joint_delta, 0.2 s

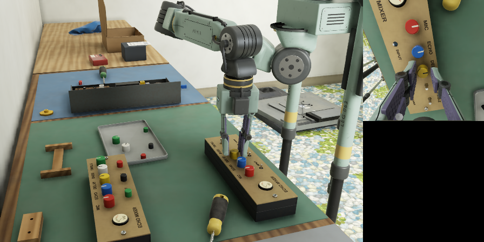R joints 28 108 -77 128 111 -89 24, 504 229 77, 0 0 -100, 97 -22 0, 27. Torso joints 561. Base. Camera 854 943 487, -27 -88 -40, -95 30 -1

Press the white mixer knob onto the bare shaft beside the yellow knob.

R513508528479526472481500 B500500500
